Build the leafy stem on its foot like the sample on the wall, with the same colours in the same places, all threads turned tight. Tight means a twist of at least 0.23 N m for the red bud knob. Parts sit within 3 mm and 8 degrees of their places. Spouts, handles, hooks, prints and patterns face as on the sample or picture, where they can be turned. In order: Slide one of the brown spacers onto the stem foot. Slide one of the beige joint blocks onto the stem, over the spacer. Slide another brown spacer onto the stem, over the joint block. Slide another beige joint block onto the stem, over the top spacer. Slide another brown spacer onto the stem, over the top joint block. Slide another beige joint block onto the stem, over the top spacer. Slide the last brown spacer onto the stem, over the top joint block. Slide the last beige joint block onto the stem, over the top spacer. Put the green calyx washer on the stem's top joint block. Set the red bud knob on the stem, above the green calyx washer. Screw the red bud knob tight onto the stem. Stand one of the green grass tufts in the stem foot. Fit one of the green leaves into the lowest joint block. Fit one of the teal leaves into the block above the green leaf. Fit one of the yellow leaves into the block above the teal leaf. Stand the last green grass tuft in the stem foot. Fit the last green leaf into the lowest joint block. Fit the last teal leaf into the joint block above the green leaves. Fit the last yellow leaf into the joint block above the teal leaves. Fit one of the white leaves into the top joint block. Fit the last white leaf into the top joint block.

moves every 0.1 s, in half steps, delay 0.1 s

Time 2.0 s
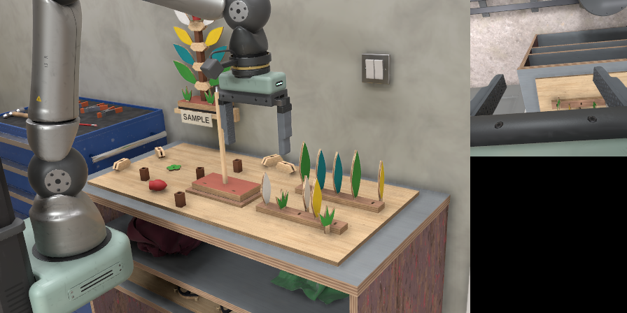C520 R504577466500600500424500565110e421500499

hold
R500496500
R500484500e500484500
R500468500e500466500
R500456500e500458500
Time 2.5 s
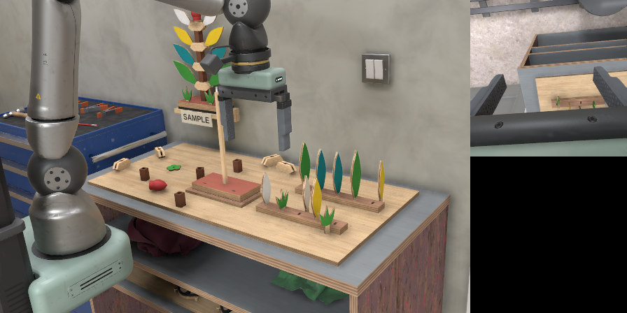C520 R504574466500600500424500565110e421499499

R500448500e498458500
R500452500e498458500
R500460500e500458500
R500462500e500460500
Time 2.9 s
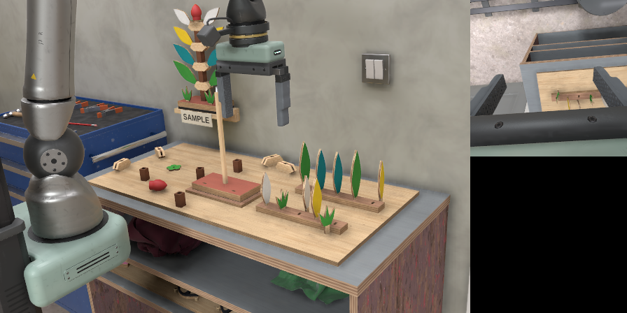C520 R504564466500600500424500565110e421489499

R500462500e500460500
R500460500e500460500
R500462500e500460500
R500472500e504460501
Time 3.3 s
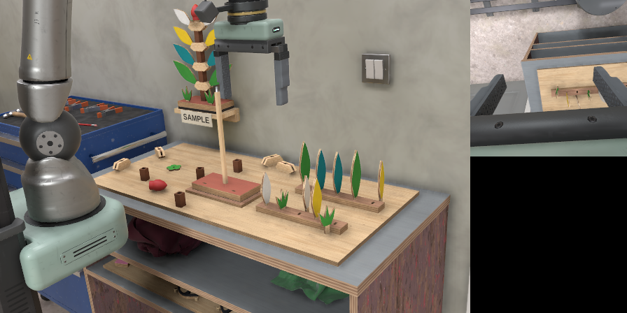C520 R504555466500600500424500565110e421480499

R500488500
hold
hold
hold
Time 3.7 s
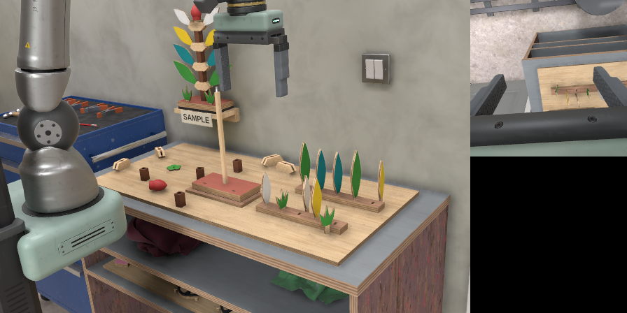C520 R504553466500600500424500565110e422475499

hold
R494512513496506503460
R486526528495514505460
R478542545491520509460
R473554556489526512464
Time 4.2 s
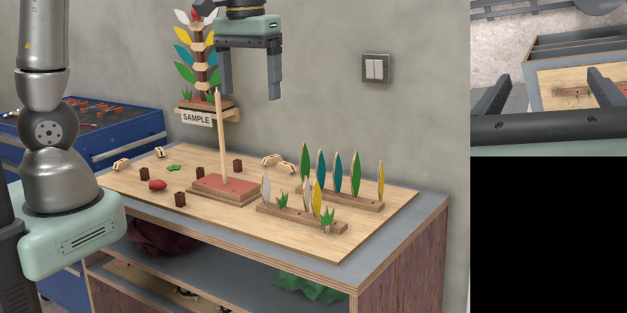C520 R502555469498600498427500569080e420475499

R470558563490530514500
R469558565490530514500
R467560567490530516500
R467560567490530516500
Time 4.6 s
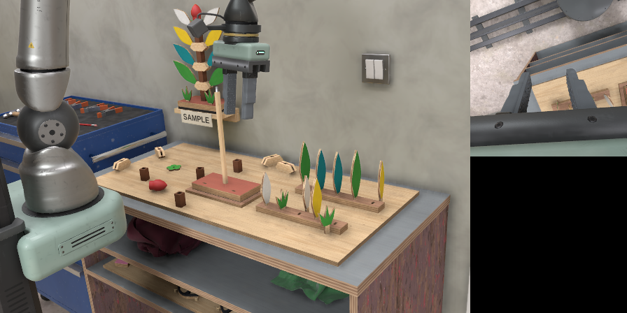C520 R496568482487599491444500583044e421475502

R467560567492532515500
R467560567494532517500
R467560569494530517500
R469558569496530517500
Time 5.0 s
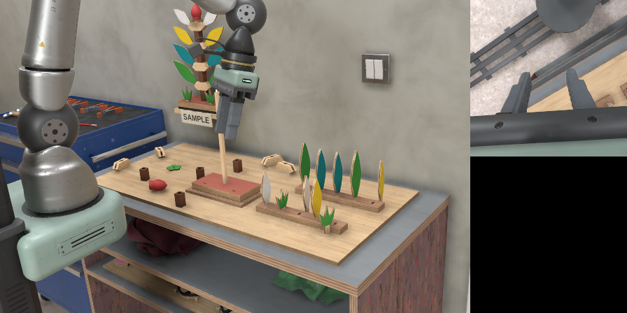C520 R489580495475596489462500593044e428477509

R467558569496530517500
R469560569498530516500
R467560569499530518500
R467558569500530518500
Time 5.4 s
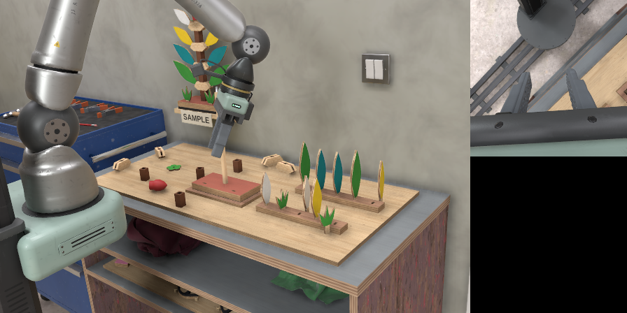C520 R482593511460592493484501599044e437482518

R469558571500532516500
R469558571502532516500
R470558573504530518500
R470558573504530518500
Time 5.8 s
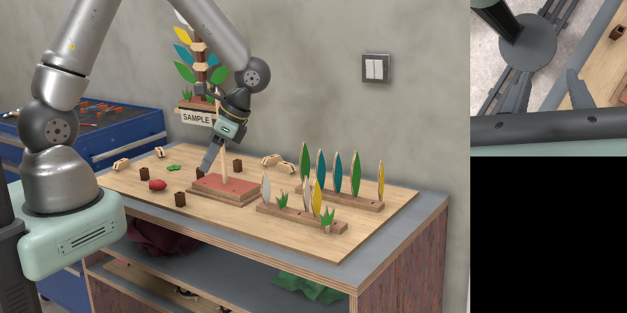C520 R474608528447585505511501599044e447489527

R472558573504530518500
R472558573506532517500
R472558573508532515500
R471556571508530515500
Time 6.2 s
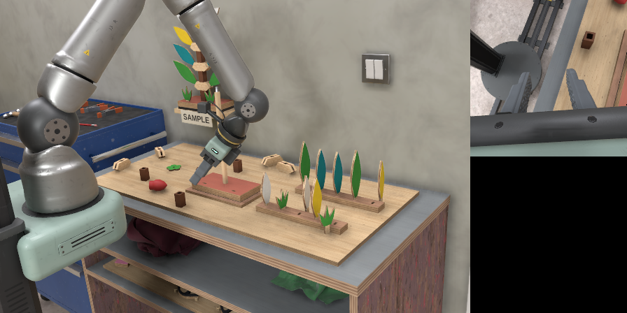C520 R468620543439577519531501595044e457499534

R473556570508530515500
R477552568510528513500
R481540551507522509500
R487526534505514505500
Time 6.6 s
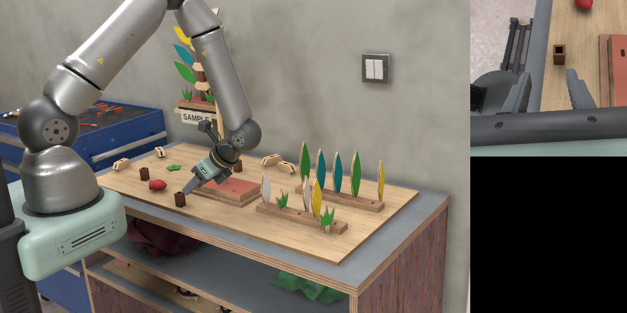C520 R461634560437567540554500584044e467510538

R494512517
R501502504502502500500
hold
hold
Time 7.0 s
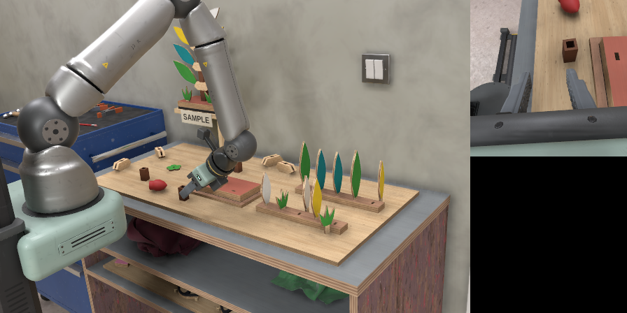C520 R460637565438564545559500581044e469513539

hold
R480488503500494500500
R459474508500484500500
R437460513500474500500
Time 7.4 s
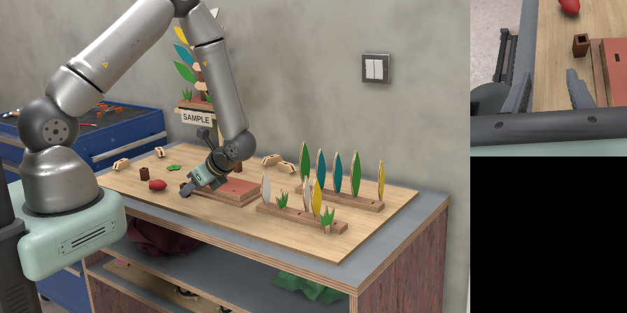C520 R459637565438564545559500581044e468512539

R423450515500468500500
R415444514500466500500
R411442514500464502500
R413442516500464502500
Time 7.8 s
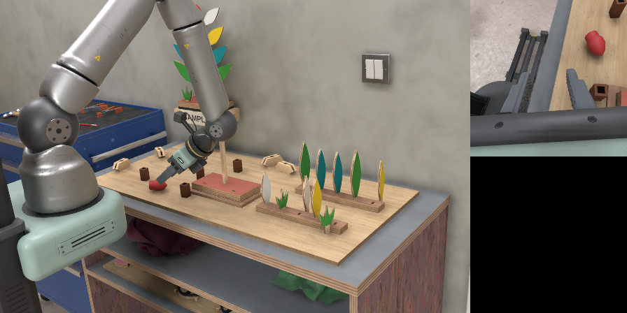C520 R444627568431565532542500591044e456502542

R417444515500464500500
R423450515500464500500
R436458517498464500500
R452466519498462500500
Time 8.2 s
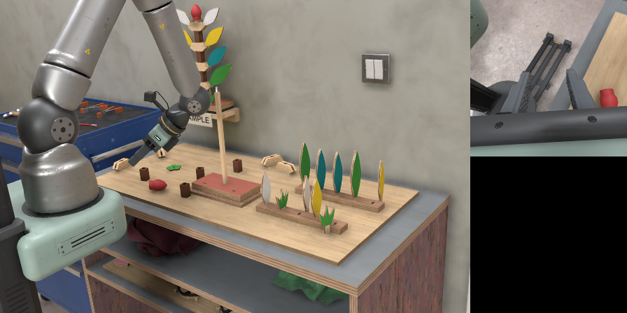C520 R426615571425565512515500599044e441493543

R466476519500464502500
R482488519500464502500e482510531
R499500520500464500500
R515510522500464500500
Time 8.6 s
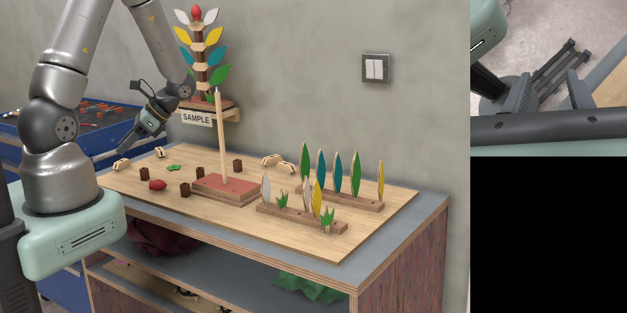C520 R416608575425564487483500599044e434492547

R531520522500464502500
R546532524500464502500
R558540524500464500500
R572548524500464500500
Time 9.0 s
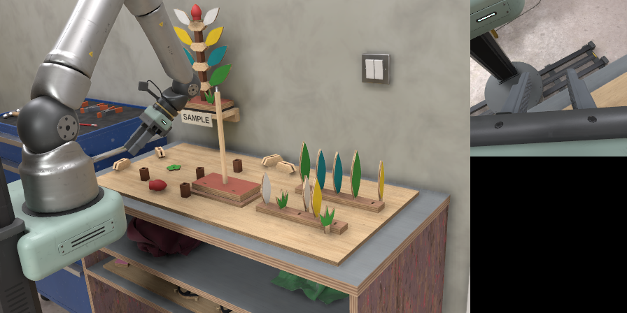C520 R421611580430564469460500592044e436500557

R582556525500464500500
R586558526500464500500
R586558526502464498500
R584556525502466498500
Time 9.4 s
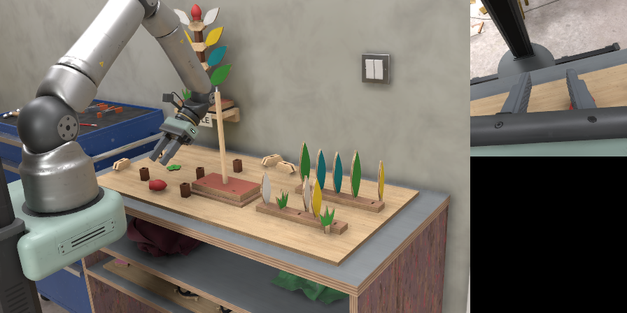C520 R440624586442564449433500575044e443516568

R580552523500468500500
R561542518500476500500
R542528512500484498500
R521512505502490498500
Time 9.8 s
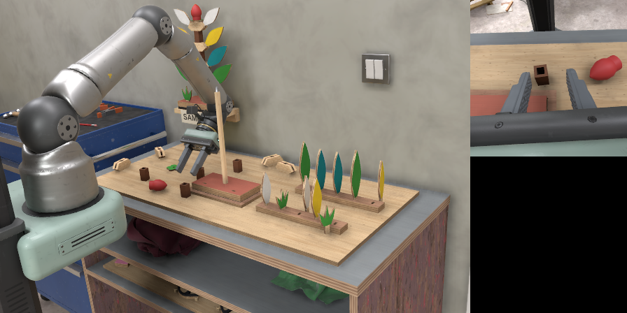C520 R456635591456564437418500557044e447533576

R506504501
R500500500500500500500
hold
hold
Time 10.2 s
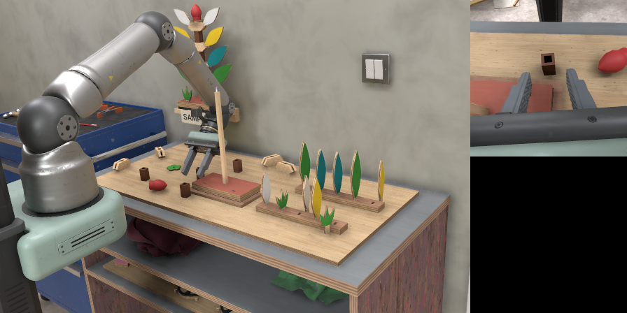C520 R459637592459564435416500554044e448535577

R492512489
R485526476
R479534467
R477538465
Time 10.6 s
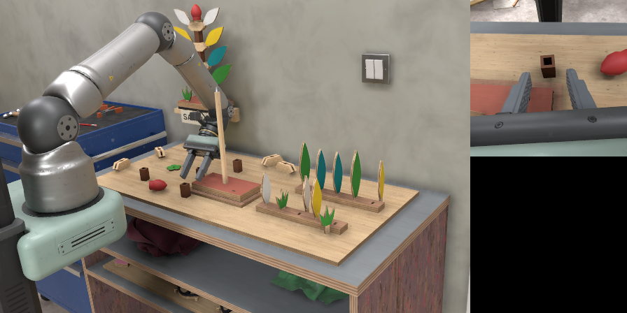C520 R457639590459564435416500554044e448535577

R479532469
R485522478
R492510489
R497504496
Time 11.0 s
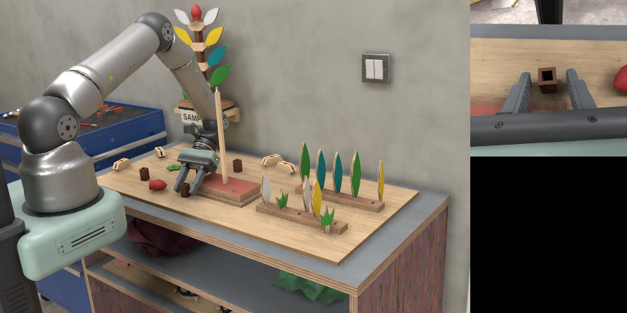C520 R453646583459564435416500554044e448536577

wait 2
R502500500500500500460
R502500500500500500460
R500500500500500500460
hold
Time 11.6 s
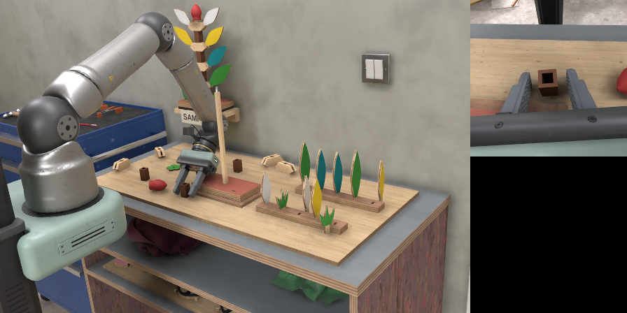C520 R453647582459564435416500554044e448536577

hold
R500500500500500500466
hold
hold
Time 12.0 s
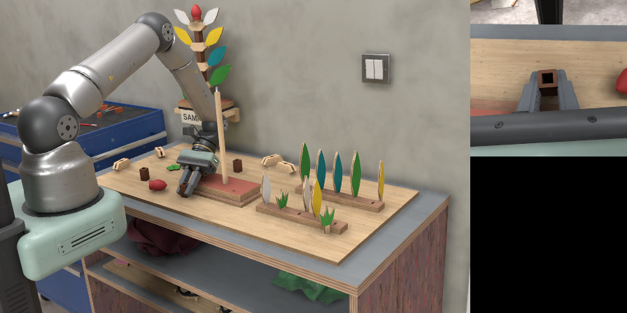C520 R453647582459564435416500554019e448536577

R500496500
R500478500
R501454504502502500500
R504428514506506497500
R508410527511510492500
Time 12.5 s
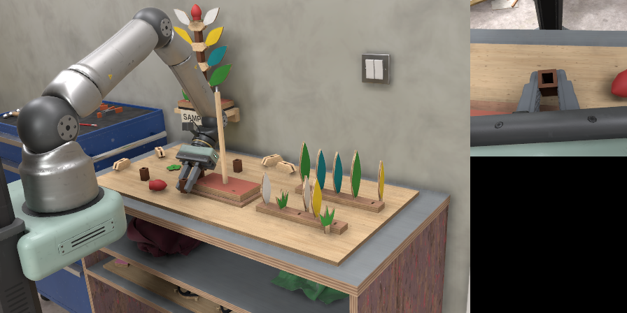C520 R453642583459565436416500554019e447531575

R509404539515516490500
R513406547516518488500
R515408550516520486500
R513408551518520485500
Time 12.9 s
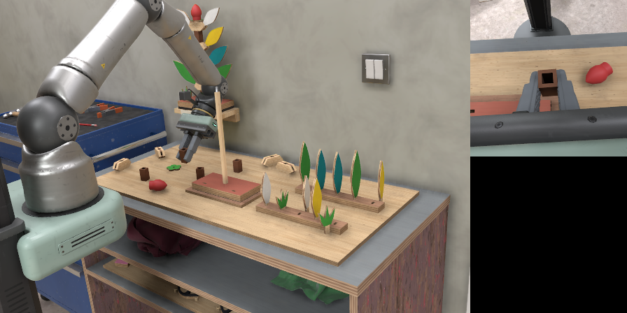C520 R455621591458574448422500563019e443515567

R513408551518520483500
R515408550516520484500
R515408550514520484500
R519408550514522482500
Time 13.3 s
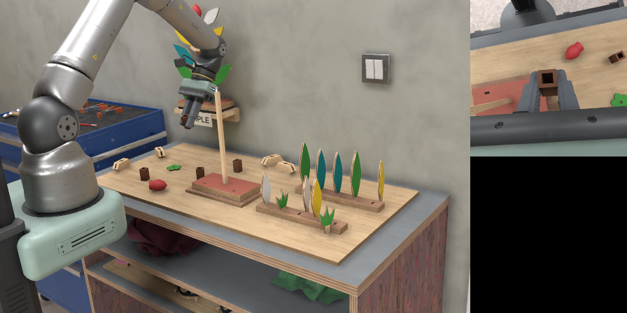C520 R458601602461585465433500574019e438503559

R525408547514524482500
R532412542514526482500
R541424535510530483500
R548436526508534485500
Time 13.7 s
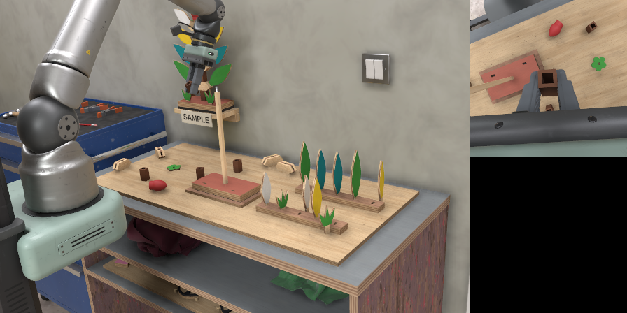C520 R464580612468593481448500585019e434496554

R553450517507534489500
R559462506503534492500
R564478497501536494500
R565490491500538498500
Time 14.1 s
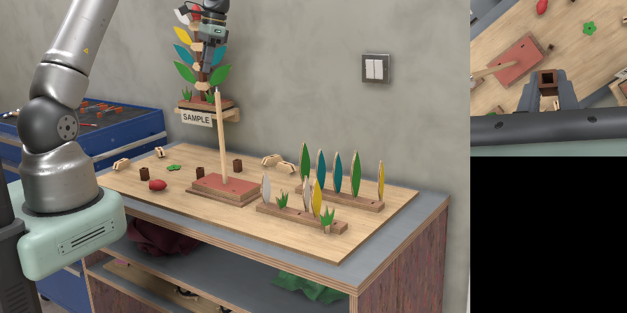C520 R476568616474596492472500596019e435496552

R560496482500536502500
R551500475501536506500
R540500466499534510500
R531500463500534514500
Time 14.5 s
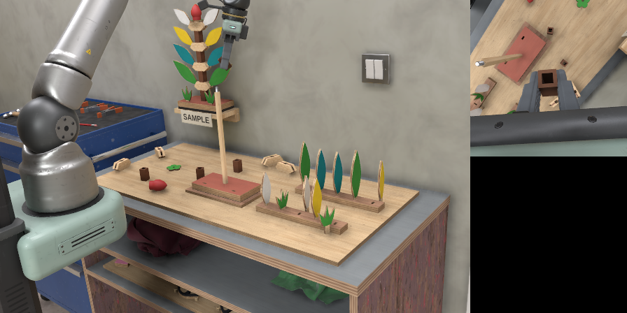C520 R489567613472596500500500600019e441498550

R521498461502532518500
R512496458505530520500
R508496456507530521500e509490475
R504498455507528523500e508488473
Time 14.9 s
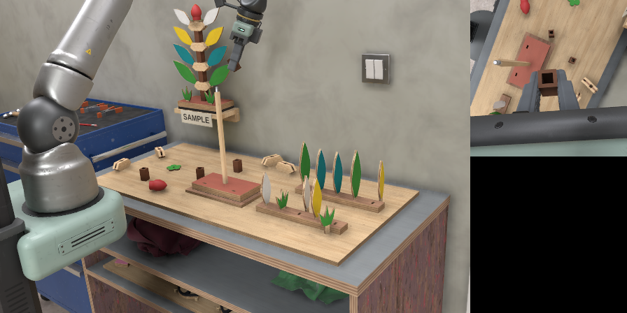C520 R494566604461591510525500597019e445497545

R498498454507528523500
R496496454509528523500
R492496455513526522500
R491496453513524524500
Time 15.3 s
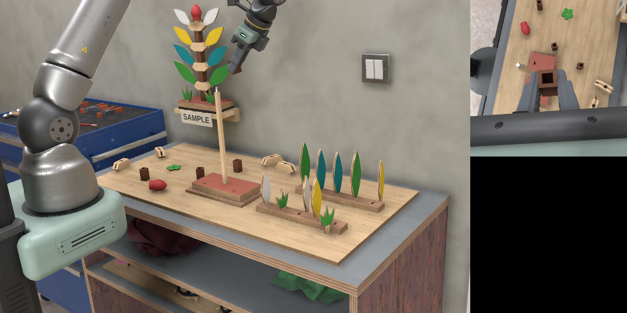C520 R494566595450584523543500590019e446493538

R489494453513524522500
R490494457515522520500
R489496465512516516500
R493498477508510511500
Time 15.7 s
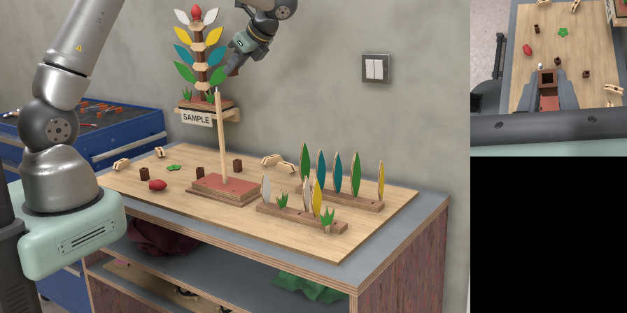C520 R491565584443569544561500579019e446489529

R497500490503506506500
hold
hold
hold
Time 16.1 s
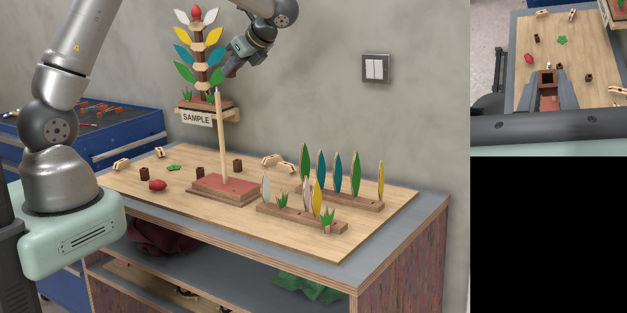C520 R490564581442564550565500576019e446488527

R489500508
R478502519
R464504531
R459510536502498500500
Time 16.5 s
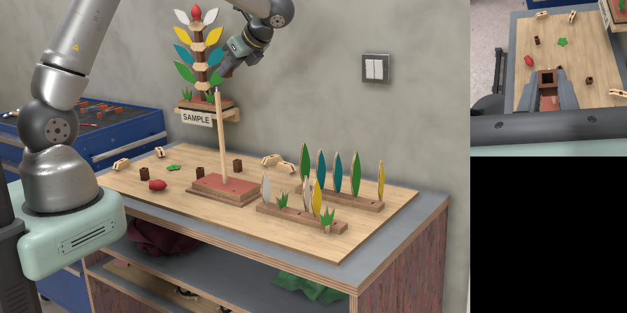C520 R487565583442564550565500576019e445488527

R466522529
R480534517
R491540507
R498540502
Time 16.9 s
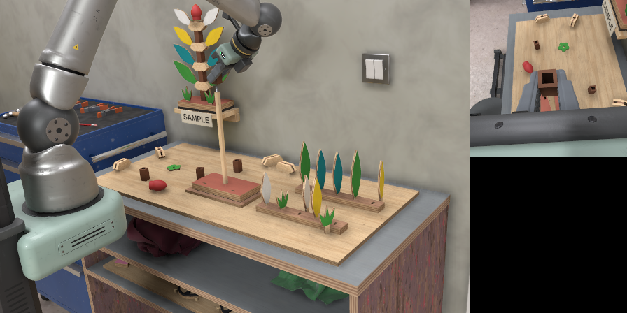C520 R481570589441564550565500576019e443487529

R500544500
R500554498
R502576498
R502594500
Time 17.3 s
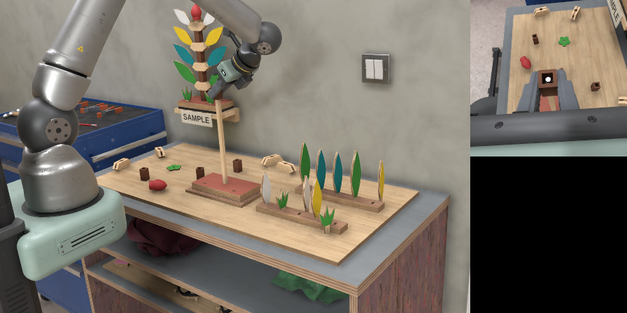C520 R480582589441564550564500576019e446490532

R502604500
R500606500
R500606500
R500606498e543558532
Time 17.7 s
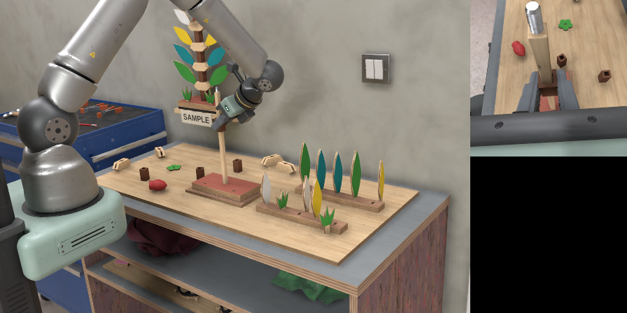C520 R481605589441564550564500576019e456500538

R502606500
R502604500
R500596500
R500584500
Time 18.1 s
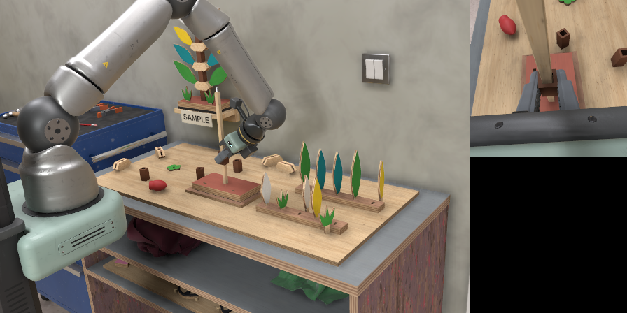C520 R481628589441564550564500577019e466514544

R500560500
R500538498
R500518498
hold
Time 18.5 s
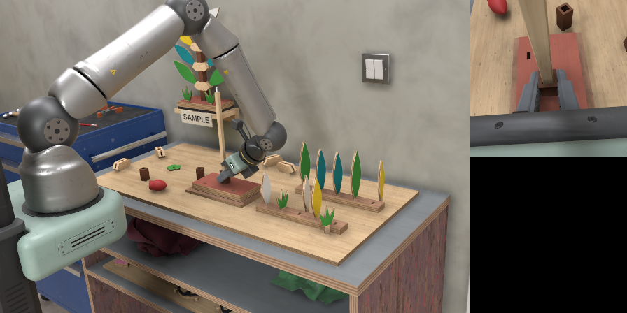C520 R481640589441564550564500576019e472524547

hold
R500502500500500500527
hold
hold
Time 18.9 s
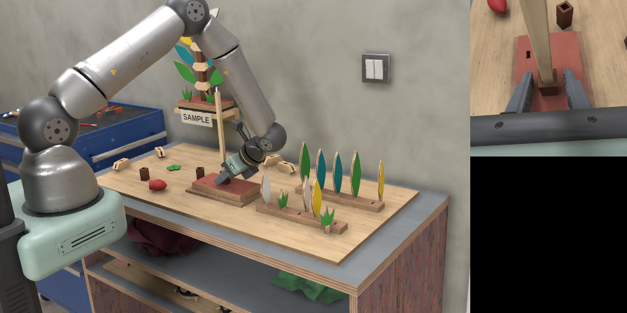C520 R481640589441564550565500576046e472524547

hold
R507490495
R520476483
R531454479
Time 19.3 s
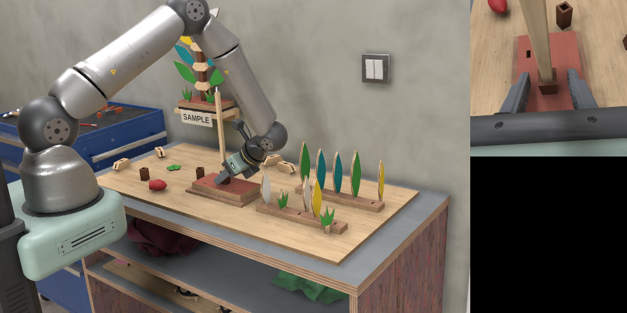C520 R481639588441564550565500576046e472524546

R539428487
R536410501
R530400512e468452490
R523398521
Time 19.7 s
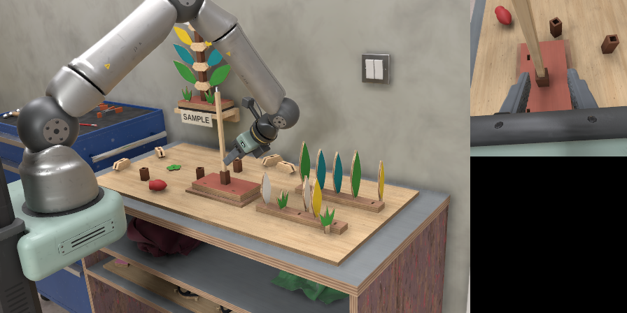C520 R490622586442564550565500576046e470516542

R522396527500502500500
R518398530
R511400539500504502500
R499408553500506502500
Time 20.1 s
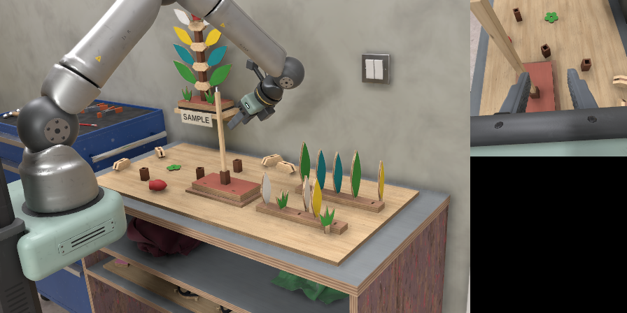C520 R494599592442564550566500575046e462506540

R485418565500508500500
R472432575500510500500
R461448584500512500500
R452466589500514500500
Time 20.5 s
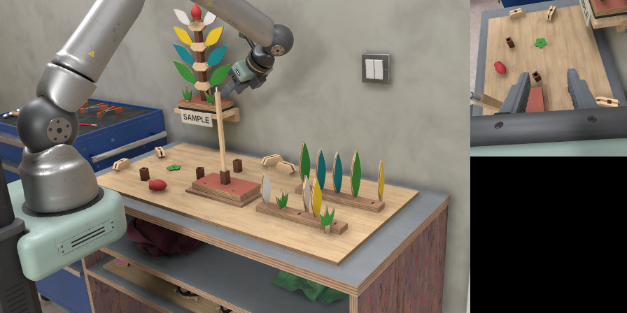C520 R490582607446564554571500571046e454499540

R442482591502516500500
R438492589502516500500
R437498587500516500500
R437500587500516500500e459494526
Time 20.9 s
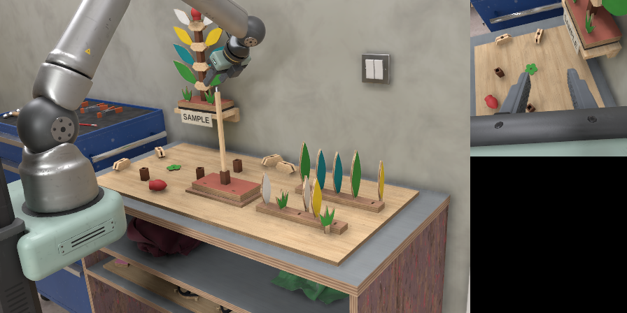C520 R479578625452564559578500563046e444495544

R437500587500516500500e459498528
R437500587500516500500e463500525
R437500587500516500500e465502527
R435506586500516500500e466506529
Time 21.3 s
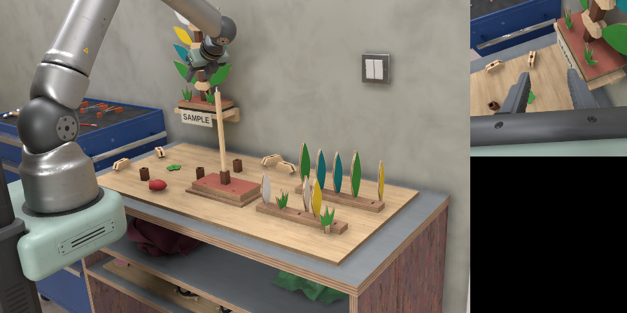C520 R465578644459564565585500553046e436495549

R435516584502516500500
R434530576502514498500
R434546566500514498500
R439564553500512500500
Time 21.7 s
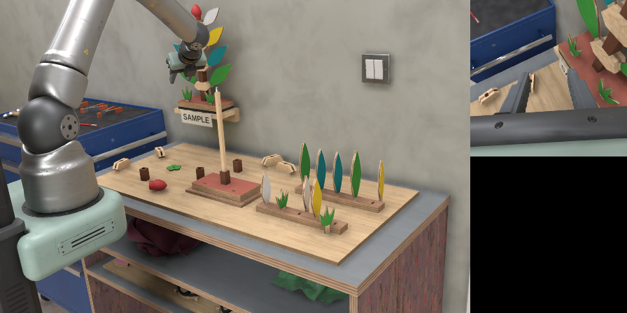C520 R448583665468564569591500542046e429497557

R444580536500508500500
R454592518500506500500
R460598504502504500500e507538533
R469602494
